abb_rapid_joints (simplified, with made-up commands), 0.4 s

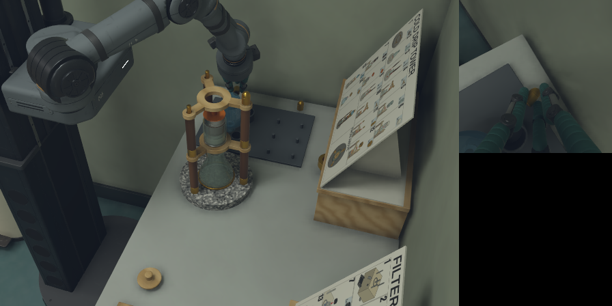R joints 54 -112 73 72 47 27 -10, 362 388 830, -10 45 -89, -21 86 46, 23. Torso joints 832. Camera 726 -842 1852, -21 67 -72, 95 30 0
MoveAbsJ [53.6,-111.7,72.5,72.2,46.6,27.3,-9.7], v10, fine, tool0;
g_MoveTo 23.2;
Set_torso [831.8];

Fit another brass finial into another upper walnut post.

MoveAbsJ [41.7,-94.9,73.8,66.2,32.1,41.9,-20.4], v200, fine, tool0;
g_MoveTo 16.1;
